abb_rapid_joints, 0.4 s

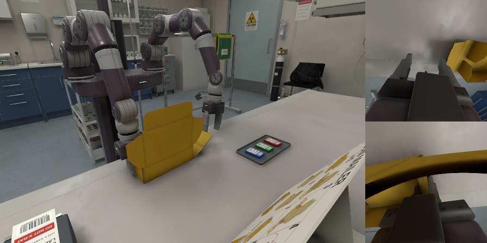R joints -5 58 19 82 0 19 2, 497 -153 16, 4 0 -100, 3 -100 0, 14. L joints 10 45 30 80 23 26 -29, 487 227 64, 5 -17 -98, 3 -98 17, 70. Torso joints 706. Base. Camera 1037 -339 428, -74 55 -39, 60 80 -3
T_ROB_R: MoveAbsJ [-4.6,58.0,19.0,81.5,0.3,19.0,2.4], vmax, fine, tool0;
T_ROB_R: g_MoveTo 13.8;
T_ROB_L: MoveAbsJ [10.3,45.1,29.7,79.8,23.4,26.4,-29.2], vmax, fine, tool0;
T_ROB_L: g_MoveTo 70.0;
Set_torso [706.3];
Set_base [0.0,0.0,0.0];

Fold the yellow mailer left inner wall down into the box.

T_ROB_R: MoveAbsJ [-4.7,58.8,19.0,81.0,0.0,19.0,2.8], vmax, fine, tool0;
T_ROB_R: g_MoveTo 12.0;
T_ROB_L: MoveAbsJ [10.2,45.0,30.0,79.8,24.1,26.0,-29.8], vmax, fine, tool0;
